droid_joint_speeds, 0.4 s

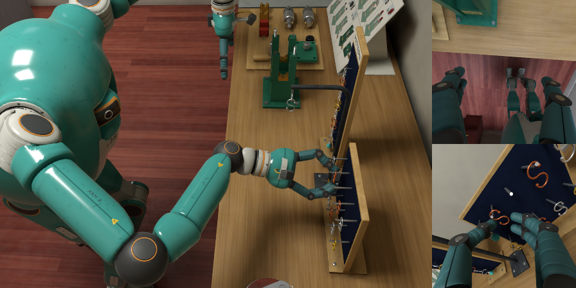R joints 79 57 -64 109 -3 -69 -134, 686 -174 175, 97 -4 -25, -21 -68 -70, 22, tips 0 -20 146, 12 19 146, -12 19 147. L joints 103 74 -57 117 -76 100 -21, 434 200 229, 0 0 -100, 0 -100 0, 126, tips 0 75 145, 12 -74 147, -12 -74 147. Torso joints 412. Base. Camera 514 -759 940, -9 66 -74, 100 7 -6

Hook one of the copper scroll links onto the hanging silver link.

[0.00, 0.00, 0.00, 0.00, 0.00, 0.00, 0.00, 0.90, 0.000, 0.012, 0.000, 0.000, -0.012, 0.000, 0.000, -0.012, 0.000, 0.00, 0.00, 0.00, 0.00, 0.00, 0.00, 0.00, 0.00, 0.000, 0.000, 0.000, 0.000, 0.000, 0.000, 0.000, 0.000, 0.000, 0.000, 0.000, 0.000, 0.000]
